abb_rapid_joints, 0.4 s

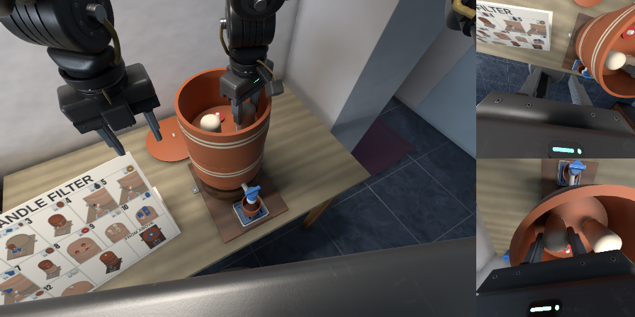R joints 113 10 -109 101 -72 19 142, 500 -78 316, 0 0 -100, -62 79 0, 44. L joints 144 15 -125 131 -43 29 -137, 380 131 402, 0 0 -100, 36 -93 0, 54. Torso joints 736. Base. Head -7 57. Camera 119 -9 718, 54 -7 -84, -13 -99 0
T_ROB_R: MoveAbsJ [112.6,10.2,-108.6,100.8,-71.7,19.4,142.0], vmax, fine, tool0;
T_ROB_R: g_MoveTo 44.2;
T_ROB_L: MoveAbsJ [144.1,14.9,-125.3,130.8,-42.8,28.9,-137.0], vmax, fine, tool0;
T_ROB_L: g_MoveTo 54.4;
Set_torso [735.7];
Set_base [0.0,0.0,0.0];
Set_head [-7.5,57.3];

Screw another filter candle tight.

T_ROB_R: MoveAbsJ [112.5,10.2,-108.5,101.2,-71.7,18.6,143.3], vmax, fine, tool0;
T_ROB_R: g_MoveTo 59.6;
